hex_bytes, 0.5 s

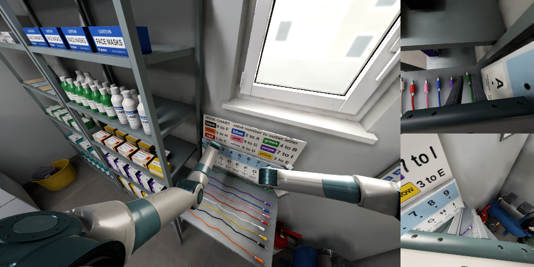R 416 652 387, 58 75 32, 26 20 -94, 24. L 10 797 664, -27 92 29, 47 -14 87, 25. Base. Camera 1672, 0 62 79, 100 0 0

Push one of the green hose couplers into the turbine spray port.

800800800800800800D0876280D8F480F8067E4CE9800800800
